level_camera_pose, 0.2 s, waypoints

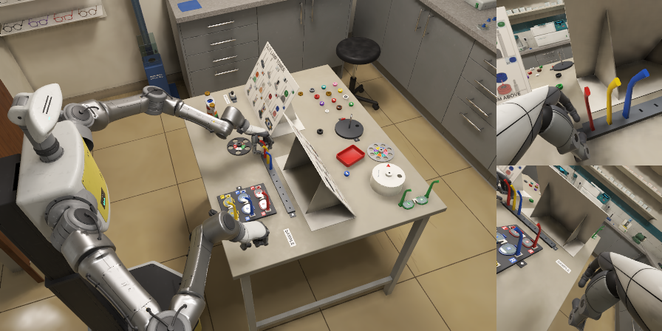R -53 1148 677, 0 100 0, 91 0 42, 12, tips 16 31 122, 18 71 123, 7 46 80, -11 43 71. L -12 1275 1232, 13 93 -35, -93 0 -36, 11, tips 16 -31 122, 18 -71 124, 7 -47 80, -11 -43 72. Base. Camera 1298, -5 74 67, 100 7 0
R487787419500600500591500542012t500500500i500500500m500500500r500500500 L497819558513593465407500464011t500500500i500500500m500500500r500500500 B500500500

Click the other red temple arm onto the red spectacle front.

Rt500501500 L497818557513593465407500464012
